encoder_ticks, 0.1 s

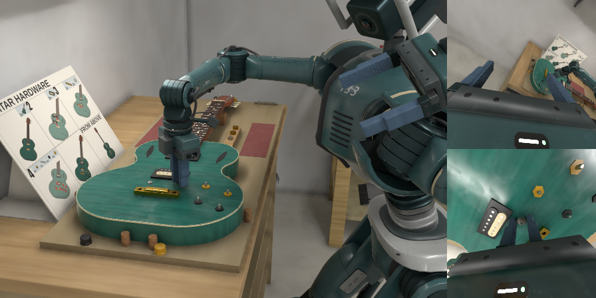R joints 90 23 -90 93 -90 90 -147, 467 -59 88, 0 0 -100, -59 81 0, 23. L joints 115 118 -25 138 128 -95 -134, 180 347 411, 89 -7 -46, 5 -97 24, 110. Torso joints 381. Base. Camera 357 994 616, 1 -92 -39, -100 -1 1
3068,2311,1029,3101,1020,3077,376,23,3361,3387,1765,3621,3502,971,528,110,381,0,0,2048

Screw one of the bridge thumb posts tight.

3066,2311,1030,3102,1019,3076,189,23,3360,3387,1766,3621,3503,971,528,110,381,0,0,2048
